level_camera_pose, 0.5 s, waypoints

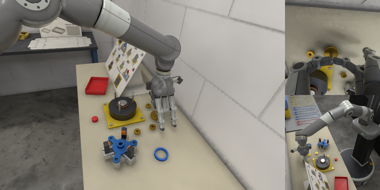R 100 469 526, 1 100 -4, 35 -4 -94, 6, tips 0 -18 157, 30 100 174, 0 11 160, -30 108 171. Camera 523, 4 60 80, 100 -7 0
R525617381501600496535496406006t500500500i500500500m500500500r500500500

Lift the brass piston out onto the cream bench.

R525619382501600496535496406012t500496500m500504501r500501499
